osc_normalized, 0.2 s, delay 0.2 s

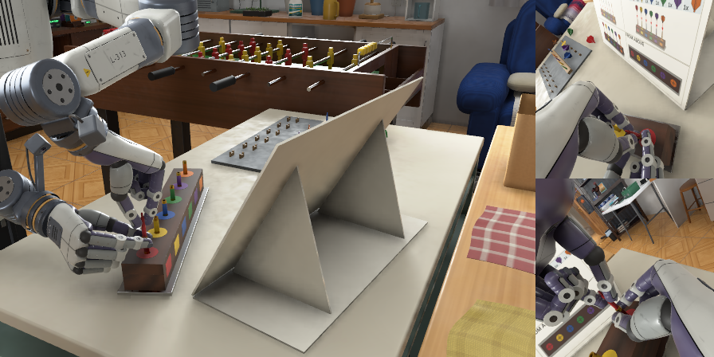R 548 -14 72, 62 74 -27, 77 -64 0, 0, tips 16 38 124, 17 54 126, 7 45 63, -10 43 56, -22 42 51. L 548 -9 109, 0 0 -100, -19 -98 0, 0, tips 15 -37 124, 16 -53 126, 6 -44 70, -10 -40 62, -21 -40 55. Base. Camera 1098 -397 448, -58 71 -40, 78 63 0

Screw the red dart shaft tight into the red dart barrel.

[0.000, 0.000, 0.000, 0.000, 0.000, 0.000, 0.99, 0.000, 0.000, 0.000, 0.000, 0.000, 0.000, 0.000, 0.000, 0.000, 0.000, 0.000, 0.000, 0.000, 0.000, 0.000, 0.004, 0.005, -0.001, 0.003, -0.002, -0.660, 1.00, 0.003, -0.007, 0.001, 0.003, 0.017, -0.003, 0.000, -0.001, -0.008, 0.000, 0.000, 0.000, 0.000, 0.000, 0.000, 0.000, 0.000, 0.000]
